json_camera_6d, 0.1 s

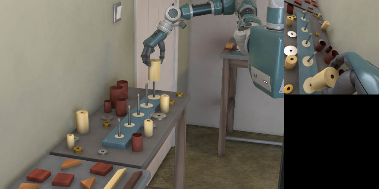R 54 -143 2073, 1 94 34, -85 19 -50, 47, tips 15 16 124, 24 77 125, 6 78 125, -10 42 56, -22 42 51. Base. Camera 752, 0 -94 -34
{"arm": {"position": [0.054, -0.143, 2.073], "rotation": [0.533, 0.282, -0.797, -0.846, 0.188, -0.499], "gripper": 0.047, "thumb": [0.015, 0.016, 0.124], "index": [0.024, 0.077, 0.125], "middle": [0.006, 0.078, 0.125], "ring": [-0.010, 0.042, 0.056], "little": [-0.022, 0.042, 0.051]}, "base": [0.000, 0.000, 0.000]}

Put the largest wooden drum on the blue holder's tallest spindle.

{"arm": {"position": [0.054, -0.118, 2.082], "rotation": [0.533, 0.283, -0.798, -0.846, 0.187, -0.499], "gripper": 0.032, "thumb": [0.016, 0.034, 0.121], "index": [0.023, 0.069, 0.124], "middle": [0.006, 0.068, 0.123], "ring": [-0.010, 0.042, 0.057], "little": [-0.022, 0.042, 0.051]}, "base": [0.000, 0.000, 0.000]}
